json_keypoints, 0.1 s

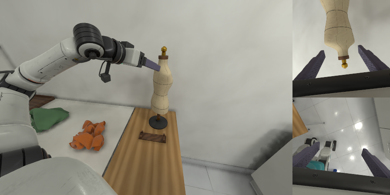R 345 -275 375, 0 0 -100, 0 -100 0, 128. L 501 352 463, 92 3 -38, -3 100 1, 100. Base. Head 40 30. Camera 139 58 565, 66 56 -50, 64 -77 0
{"right": {"points": [344.4, -275.5, 494.8, 344.6, -201.4, 374.8, 344.4, -349.4, 374.8]}, "left": {"points": [390.2, 348.5, 508.8, 499.2, 412.4, 463.3, 502.8, 292.0, 462.4]}, "base": [0.0, 0.0, 0.000], "head": [0.697, 0.526]}

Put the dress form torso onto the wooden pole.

{"done": true}
